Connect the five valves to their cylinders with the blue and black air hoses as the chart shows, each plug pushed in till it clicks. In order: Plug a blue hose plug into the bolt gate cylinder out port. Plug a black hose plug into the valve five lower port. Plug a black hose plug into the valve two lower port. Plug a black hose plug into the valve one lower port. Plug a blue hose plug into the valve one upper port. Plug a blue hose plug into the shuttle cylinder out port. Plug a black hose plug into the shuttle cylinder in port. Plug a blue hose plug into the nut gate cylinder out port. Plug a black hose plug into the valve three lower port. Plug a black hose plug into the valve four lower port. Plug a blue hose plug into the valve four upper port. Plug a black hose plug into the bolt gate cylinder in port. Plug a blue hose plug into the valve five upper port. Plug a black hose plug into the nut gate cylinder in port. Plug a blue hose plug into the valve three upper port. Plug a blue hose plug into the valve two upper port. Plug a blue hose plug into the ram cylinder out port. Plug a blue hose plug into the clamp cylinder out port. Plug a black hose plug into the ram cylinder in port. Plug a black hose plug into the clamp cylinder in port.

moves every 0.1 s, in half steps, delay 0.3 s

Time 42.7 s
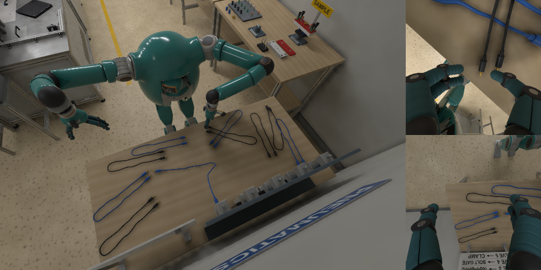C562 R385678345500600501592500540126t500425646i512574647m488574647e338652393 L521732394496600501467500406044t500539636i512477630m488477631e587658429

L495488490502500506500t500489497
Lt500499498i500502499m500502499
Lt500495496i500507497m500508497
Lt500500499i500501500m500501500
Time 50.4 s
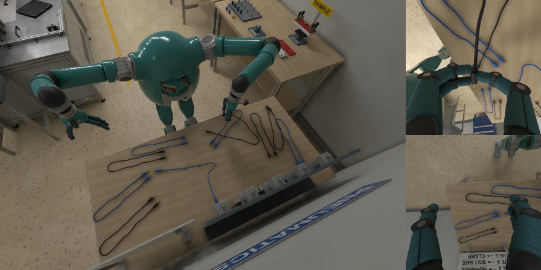C562 R385678345500600501592500540126t500425646i512574647m488574647e338652393 L546697384486599499508500400006t500514630i512490631m488490631e593642449

L560388472497458510500e488470501
L554384475491462517500e490472501
L545380483482466527500e495474518
L535376488476468536500
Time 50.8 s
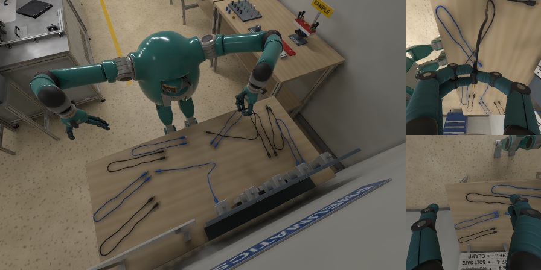C562 R385678345500600501592500540126t500425646i512574647m488574647e338652393 L560677378486599495536500407006t500514630i512490631m488490631e592636450

L524374494469466538500
L516374499470462534500
L508372503470456528500e497474540
L500370502472452522500e492468536
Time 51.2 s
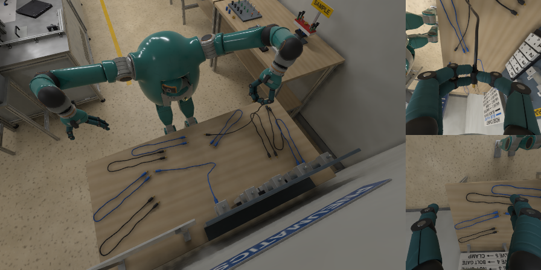C562 R385678345500600501592500540126t500425646i512574647m488574647e338652393 L569651374470593478559500419006t500514630i512490631m488490631e591631453

L498372504475456518500e488468523
L498372504475462514500e485466513
L500382502477474513500e482466499
L500392500481488509500e475464486
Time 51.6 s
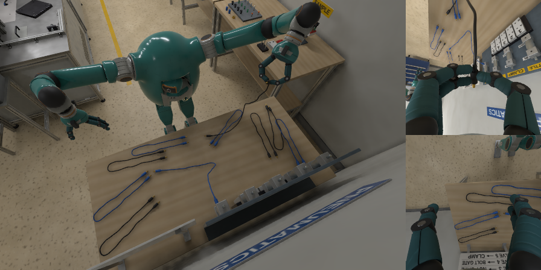C562 R385678345500600501592500540126t500425646i512574647m488574647e338652393 L571620373464575445584500445006t500514630i512490631m488490631e589625462

L500408500488496505500
L498420500492498503500
L498436500
L500452500
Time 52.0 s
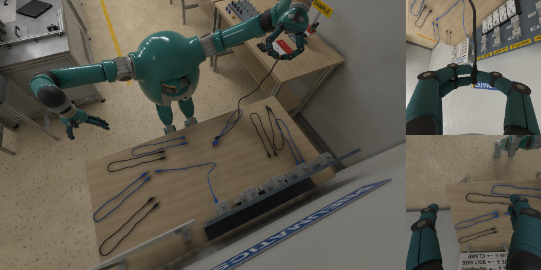C562 R385678345500600501592500540126t500425646i512574647m488574647e338652393 L571597374468564430591500459006t500514630i512490631m488490631e586619461

L500472500498500500500
hold
hold
hold
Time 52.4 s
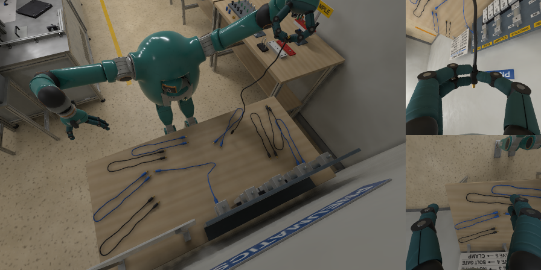C562 R385678345500600501592500540126t500425646i512574647m488574647e338652393 L570582374468561427591500459006t500514630i512490631m488490631e578610454

hold
hold
hold
hold
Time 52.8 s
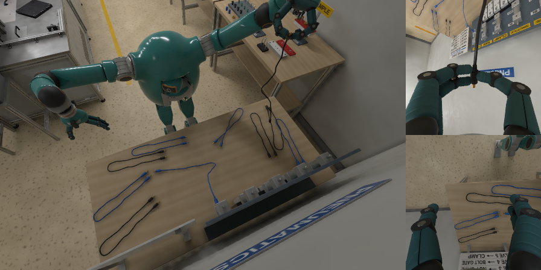C562 R385678345500600501592500540126t500425646i512574647m488574647e338652393 L571582374468560427591500460006t500514630i512490631m488490631e578610454

hold
Li500513491
L500498500
hold
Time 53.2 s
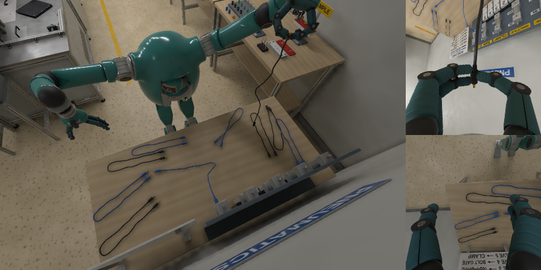C562 R385678345500600501592500540126t500425646i512574647m488574647e338652393 L571582373468560427591500460006t500514630i512490631m488490631e578610454

hold
hold
L500500500
hold
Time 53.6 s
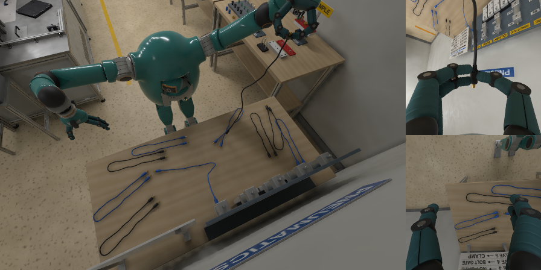C562 R385678345500600501592500540126t500425646i512574647m488574647e338652393 L571581373468560427591500460006t500514630i512490631m488490631e578610454

hold
hold
hold
hold
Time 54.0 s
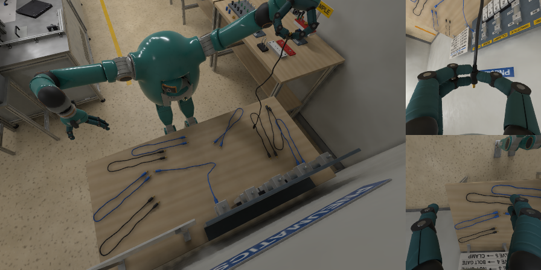C562 R385678345500600501592500540126t500425646i512574647m488574647e338652393 L571581373468560427591500460006t500514630i512490631m488490631e578610454

hold
hold
hold
hold
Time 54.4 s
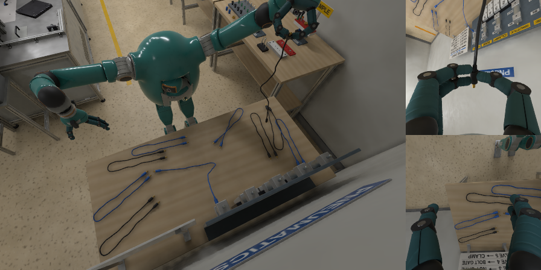C562 R385678345500600501592500540126t500425646i512574647m488574647e338652393 L571581373468560427591500460006t500514630i512490631m488490631e578610454

hold
hold
hold
hold
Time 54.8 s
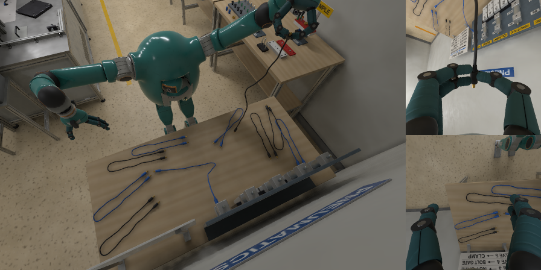C562 R385678345500600501592500540126t500425646i512574647m488574647e338652393 L571581373468560427591500460006t500514630i512490631m488490631e578610454

hold
hold
hold
hold
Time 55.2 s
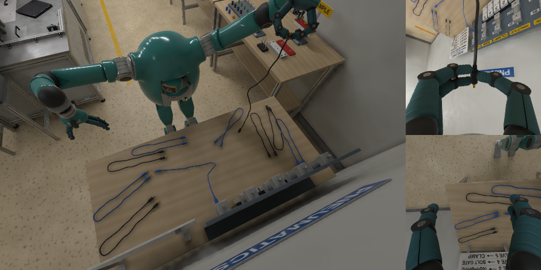C562 R385678345500600501592500540126t500425646i512574647m488574647e338652393 L571581373468560427591500460006t500514630i512490631m488490631e578610454

hold
hold
hold
hold
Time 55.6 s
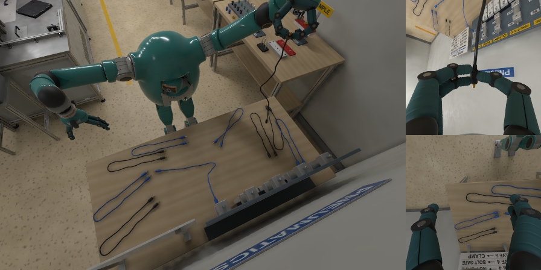C562 R385678345500600501592500540126t500425646i512574647m488574647e338652393 L571581373468560427591500460006t500514630i512490631m488490631e578610454

L502502506488500505500
L501502514471500512500
L502504524457500519500
L500504536450500523500
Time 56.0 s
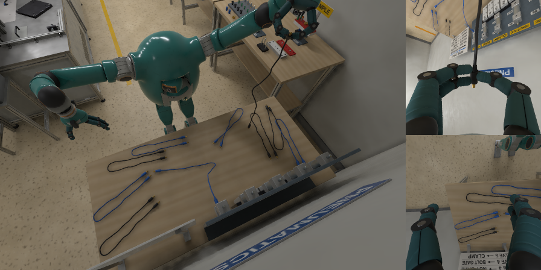C562 R385678345500600501592500540126t500425646i512574647m488574647e338652393 L570581373467559426591500459006t500514630i512490631m488490631e580612456

L496506554450500523500
L491504570459500519500
L488502589473502512500t500487492i500513490m500512493
L487500599484502507500
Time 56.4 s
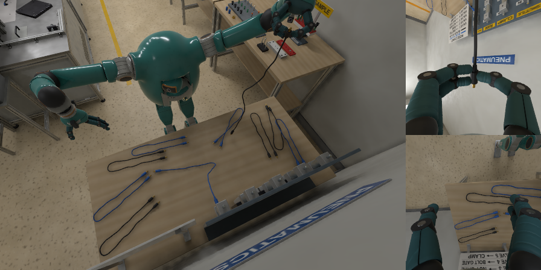C562 R385678345500600501592500540126t500425646i512574647m488574647e338652393 L570582379462529412592500460006t500514630i512491631m488490631e592629477

L488502589475502510500e479536611
L491506572465502516500
L496506562471500514500
L496500558481500509500e482536555
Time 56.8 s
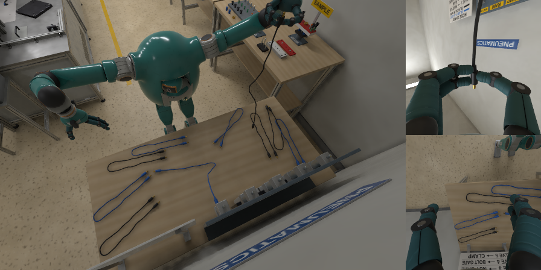C562 R385678345500600501592500540126t500425646i512574647m488574647e338652393 L568582395460509409592500460005t500513629i512492630m488490631e592635495

L495500550e492534532
L495500540e497524518
L499502522e499514508
hold
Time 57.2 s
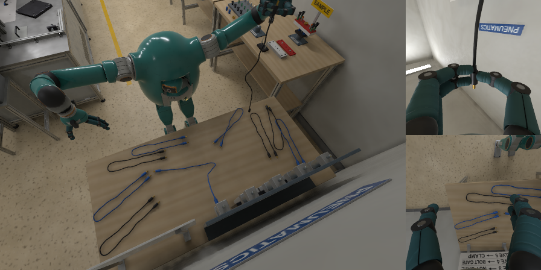C562 R385678345500600501592500540126t500425646i512574647m488574647e338652393 L566582411461486409592500460005t500513630i512492630m488490631e586645516

hold
hold
Li500511492
hold
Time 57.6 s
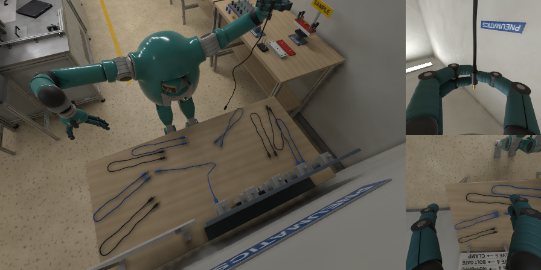C562 R385678345500600501592500540126t500425646i512574647m488574647e338652393 L566582415460486409592500460005t500514630i512492630m488490631e586647517

B505498500
B518493500
B532487500
B544482500
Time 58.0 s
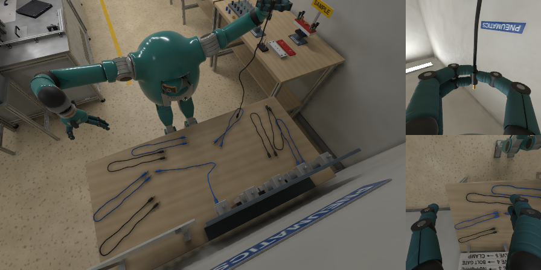C562 R385678345500600501592500540126t500425646i512574647m488574647e338652393 L566582415460486409592500460005t500514630i512492630m488490631e586647517

B550479500
B548480500
B540484500
B528489500
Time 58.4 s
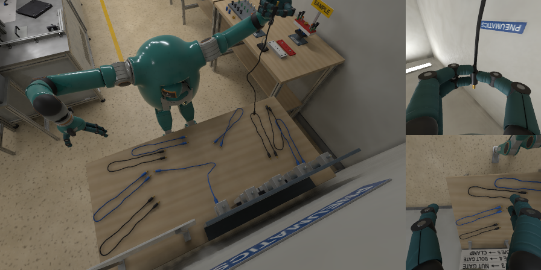C562 R385678330500600500592500540126t500425646i512574647m488574647e339652374 L567582399460486409592500460005t500514630i512492630m488490631e586647498

B512495500
hold
L499498514498500500500
hold
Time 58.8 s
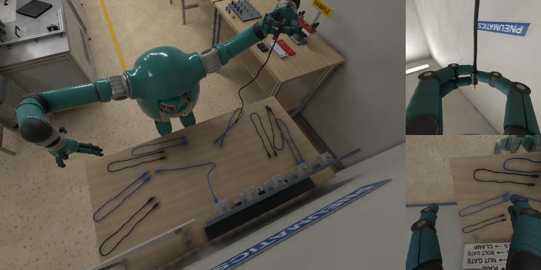C562 R386678313500600501592500540126t500425646i512574647m488574647e339652361 L567582382460487409592500460005t500514630i512492630m488490631e587647485

hold
hold
hold
Li500511493m500513492
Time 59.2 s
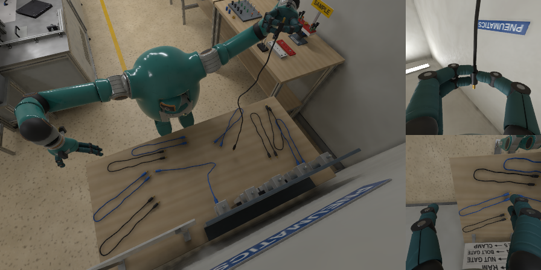C562 R386678314500600500592500540126t500425646i512574647m488574647e339652361 L567582384460486409592500460005t500514630i512492630m488490631e587647485

hold
L500500498
hold
hold
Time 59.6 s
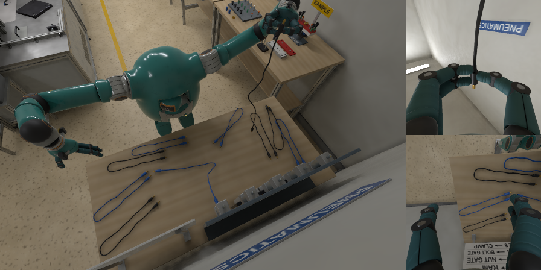C562 R386678313500600501592500540126t500425646i512574647m488574647e339652361 L567582383460486409592500460005t500514630i512492630m488490631e587647484

hold
L500518500
L500534498e499524508
L500532498e502526506
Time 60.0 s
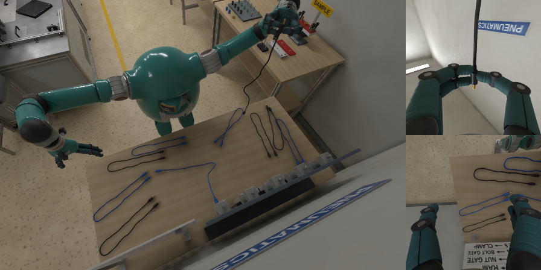C562 R386678313500600501592500540126t500425646i512574647m488574647e339652361 L567582383460486409592500460005t500514630i512492630m488490631e587647484

L498524498e502520502
L500520500
L500520500
L500516500
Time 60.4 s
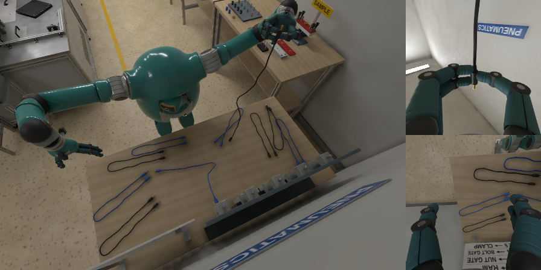C562 R386678313500600501592500540126t500425646i512574647m488574647e339652361 L567587382460486409592500460005t500514630i512492630m488490631e587651486

L500516500
L500516500
L498518498
L486522493504500498500
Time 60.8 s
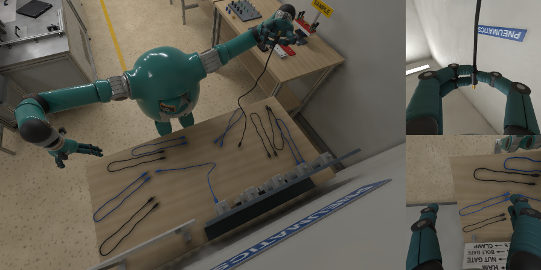C562 R386678313500600501592500540126t500425646i512574647m488574647e339652361 L567591382460486409592500460005t500514630i512492630m488490631e586654487

L475530484510500495500
L460542475521500491500
L446554466531500486500
L433566458541500483500
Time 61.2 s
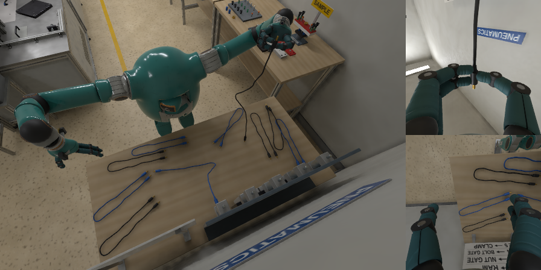C562 R386678313500600501592500540126t500425646i512574647m488574647e339652361 L566595382460487409592500460005t500514630i512492630m488490631e585655488

L425576451545500481500t500486492i500510494
L421580449547500479500
L419582449550502477500
L419582449550500477500
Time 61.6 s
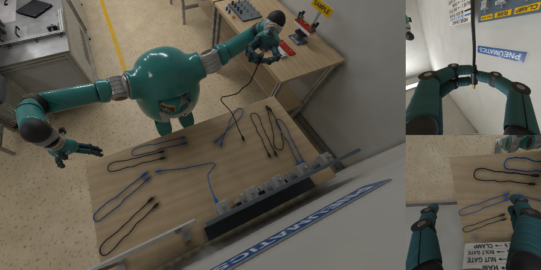C562 R386678313500600501592500540126t500425646i512574647m488574647e339652361 L555607375460510409592500460005t500514630i512492630m488490631e586648486

L421584447547500479500
L428588443543500481500e509450360
L438592440539500485500
L452598439531498486500
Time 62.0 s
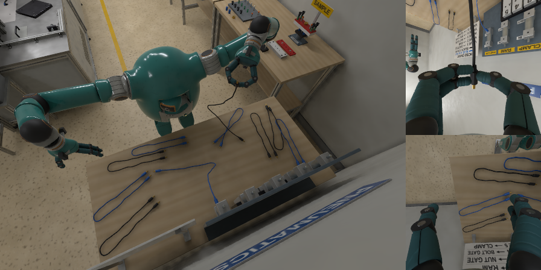C562 R386678313500600501592500540126t500425646i512574647m488574647e339652361 L536628362466552422592499460005t500513630i512492630m488490631e593633458

L470604436525496490500
L492608435516490493500
L508608434508484497500e496514442
L520606435504478498500
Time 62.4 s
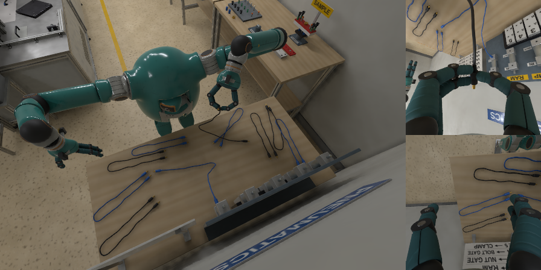C562 R386678313500600501592500540126t500425646i512574647m488574647e339652361 L524649350474574439592500460005t500513630i512492630m488490631e592628432

L528604436500474500500
L534604434500472500500
L534604434500472500500
L534604434504468500500e486536437
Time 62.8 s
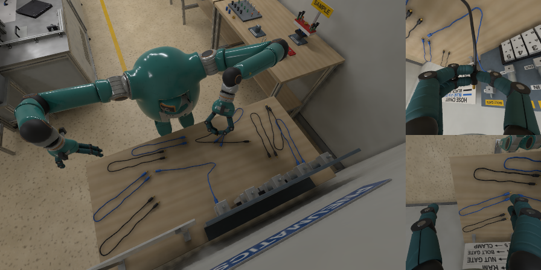C562 R386678313500600501592500540126t500425646i512574647m488574647e339652361 L526669337482579441595500470005t500513630i512492630m488490631e591630422

L534604434510462499500
L535600432520456499500
L534600434532452502500
L532590434540456507500
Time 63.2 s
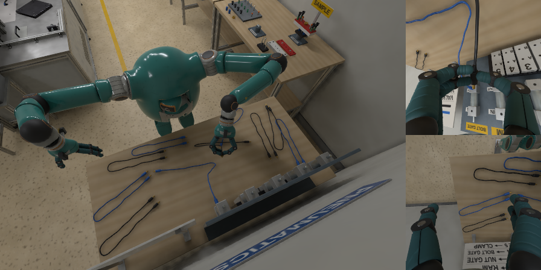C562 R386678313500600501592500540126t500425646i512574647m488574647e339652361 L533692323495580441600500491005t500513630i512492630m488490631e590639409

L530580438541462511500
L528566446537470510500
L523554455529480510500
L523546455516490507500
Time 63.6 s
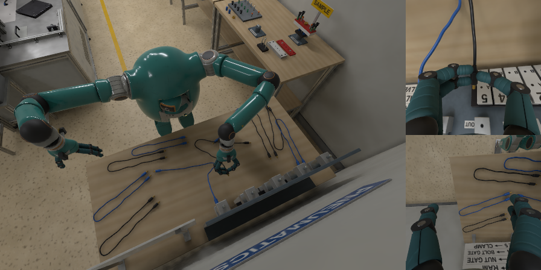C562 R386678313500600501592500540126t500425646i512574647m488574647e339651361 L540714309510591461597500524005t500513630i512492630m488490631e581648390

L523542455
L521530459
L516518465
L509508479
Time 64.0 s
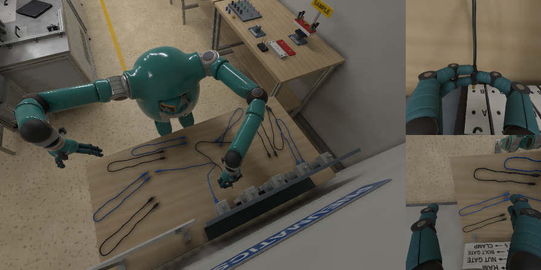C562 R386678313500600501592500540126t500425646i512574647m488574647e339651361 L545726299507598483592500539005t500513630i512492630m488490631e569657377

hold
hold
hold
hold
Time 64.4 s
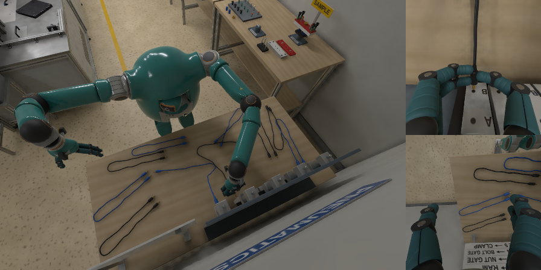C562 R386678313500600501592500540126t500425646i512574647m488574647e339651361 L548731292507598483592500539005t500513630i512492630m488490631e564662373

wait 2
L502500498t500486491i500509495m500514491
L503500492
L503500490
L503500490
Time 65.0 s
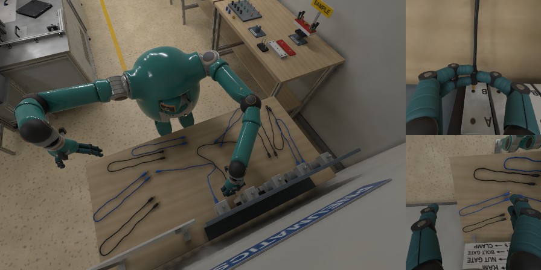C562 R386678313500600501592500540126t500425646i512574647m488574647e339652361 L549731292507598483592500539005t500513630i512492630m488490631e564662373

L505502490
L505504490
L505506492
L503504492
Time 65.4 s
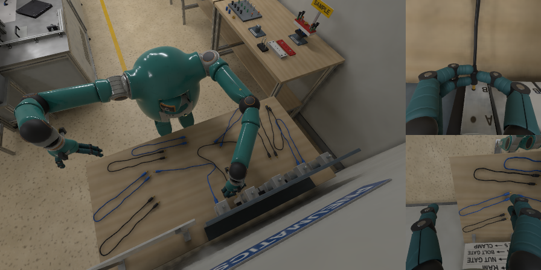C562 R386678313500600501592500540126t500425646i512574647m488574647e339652361 L549731290507598483592500539005t500513630i512492630m488490631e563663372

L505498492
L505494492
L507490490
L507488486
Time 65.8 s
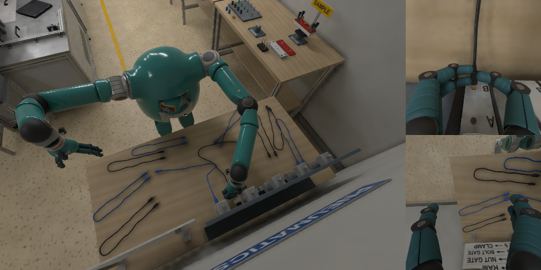C562 R386678313500600501592500540126t500425646i512574647m488574647e339651361 L550732289507598483592500539005t500513630i512492631m488490631e561664371

L509488485
L509490483
L511492481
L500502498500500500500t500486489i500510493m500512492
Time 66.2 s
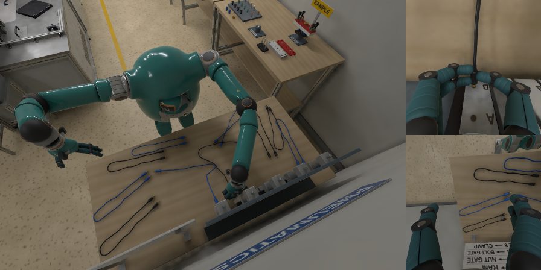C562 R386678313500600501592500540126t500425646i512574647m488574647e339652361 L550731288507598484592500538005t500513630i512492630m488490631e559664371

hold
hold
hold
hold
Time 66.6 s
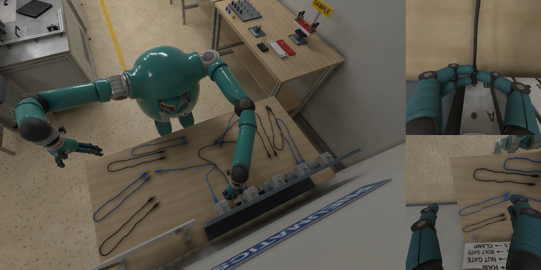C562 R386678314500600500592500540126t500425646i512574647m488574647e339652361 L550731288507599484592500538005t500514630i512492630m488490631e558665370

hold
hold
hold
L502500496
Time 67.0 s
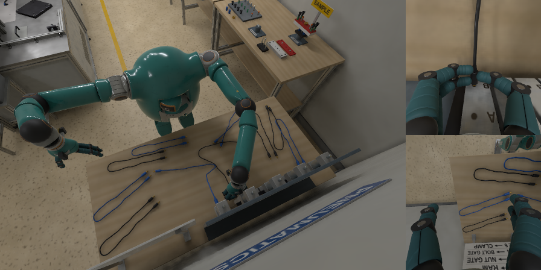C562 R386678313500600501592500540126t500425646i512574647m488574647e339651361 L550731288506599485592500539005t500514630i512492630m488490631e558665370

L505500492
L505498488
L507498484
L509498481
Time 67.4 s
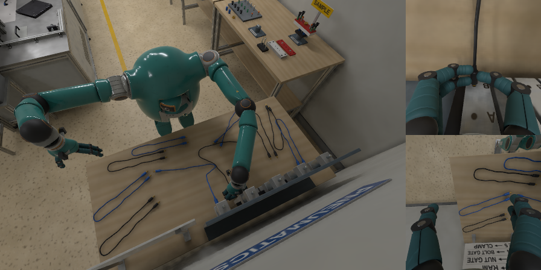C562 R386678313500600501592500540126t500425646i512574647m488574647e339652361 L550731288506599485592500538006t500514630i512492630m488490631e558665370

L512498477
L514498475
L502504496500500500500
hold
